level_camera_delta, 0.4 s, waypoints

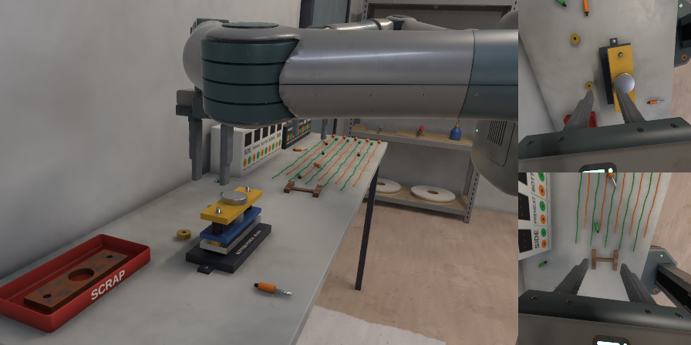R 159 227 1153, 0 100 0, 93 0 -37, 72. L -83 249 767, 1 100 -1, 93 -1 -38, 51. Base. Camera 1194, 2 29 96, 100 -6 0

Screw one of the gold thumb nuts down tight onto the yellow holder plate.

R500500500500500500500 L446558510500499501500 B500500500
